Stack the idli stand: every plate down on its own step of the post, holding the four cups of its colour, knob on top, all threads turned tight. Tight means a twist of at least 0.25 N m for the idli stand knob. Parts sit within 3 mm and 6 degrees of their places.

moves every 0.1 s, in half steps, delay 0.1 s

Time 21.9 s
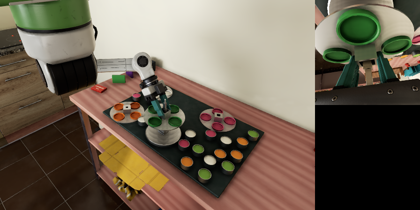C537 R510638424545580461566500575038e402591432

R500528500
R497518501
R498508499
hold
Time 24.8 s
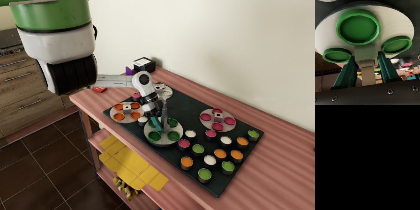C537 R510657424545580460566500575048e404601428

hold
hold
R493488505500500500508
R487472511
R480448519502502504500
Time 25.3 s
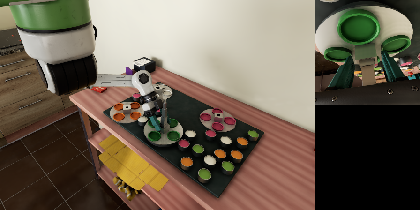C537 R509655425545580460566500575056e404600428

R480430519507502508500
R497424505512504511500e508432543
R522428485513506514500
R548442465513506517500
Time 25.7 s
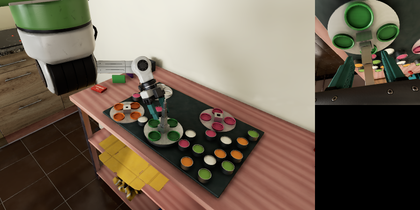C537 R507643427541584464567499574056e402590433

R566454452514506515500
R576466444514506515500e615450561
R577476440514506515500e631452553
R578488439516506516500e639458542
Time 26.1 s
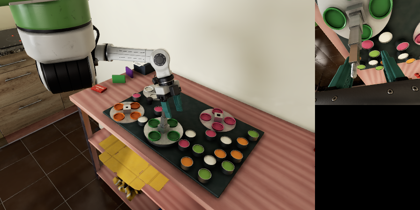C537 R522632416527592472571500570056e421578446

R579500442517504514500e646470526
R575516446515504513500e642480509
R565534450515506513500
R553556459515506513500
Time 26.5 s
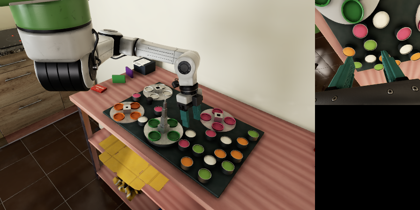C537 R538634404516597483574500568056e452571452

R540574470515506513500
R526586483517506514500
R515586490515506513500e568524474
R506566497515504511500
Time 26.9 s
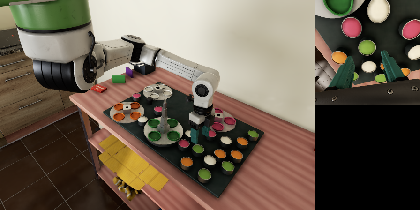C537 R546650399505600494577500564056e474575448

R500542500512502507500
R497520501
R499506502
hold
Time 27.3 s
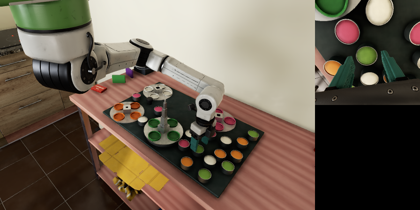C537 R546658398500600501578500563056e481578445

hold
R499514497500502500500
R499528497
R499532497
R501528498498500499486
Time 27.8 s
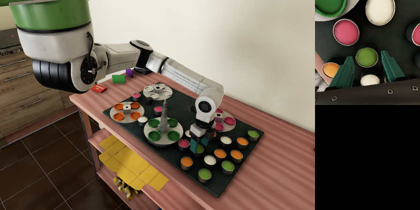C537 R546661398500600501578500562056e482580444

R501518498
R498508499
R498502499
hold
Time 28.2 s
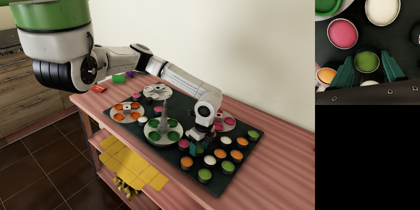C537 R546665398500600500578500562056e481583443

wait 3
R500500500500500500493
R500500500500500500504
hold
hold
R500488500
R499472502
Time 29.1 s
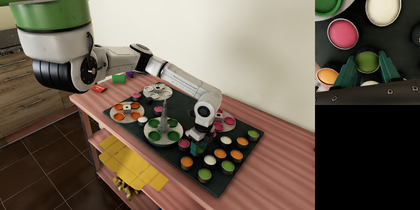C537 R546666398500600500578500562046e481583443

R493448505500506500500e495464513
R483434509500512500500e487452518
R471442518502516501500
R457462526501520503500
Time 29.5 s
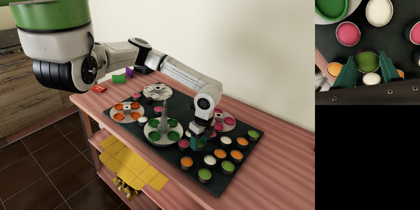C537 R545658399501600500580499560046e479576446

R442482538499522502500
R428498549500522500500
R425506552500522500500e413482520
R430510546500522500500e420480515
